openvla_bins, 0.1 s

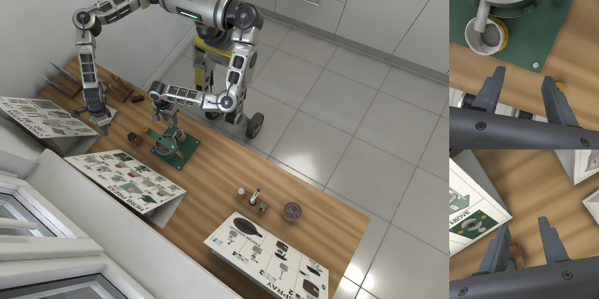R -550 -89 1164, -18 56 81, -62 -70 35, 36. L -256 -139 1216, 7 48 88, -90 -35 27, 47. Base. Camera 1128, -13 -35 -93

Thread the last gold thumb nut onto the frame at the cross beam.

128 128 128 128 128 128 83 122 123 137 132 126 113 108 128 128 128
